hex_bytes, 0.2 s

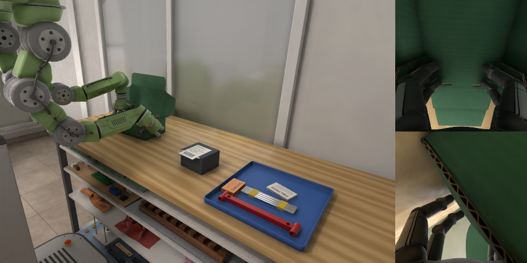R -195 467 1247, 17 53 83, -69 -54 49, 26, tips 18 -20 145, 18 22 144, -18 24 146, -18 -1 146. L -416 490 1373, 0 100 0, -54 0 -84, 80, tips 19 48 147, 18 -48 147, -18 -48 147, -18 48 147. Base. Camera 508, 1 36 93, 100 -3 0

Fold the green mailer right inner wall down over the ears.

80C8047F77E180A7FBD16800800800800800800800800800800800800802807814800800800586800800800800800800800800800800800800800800800
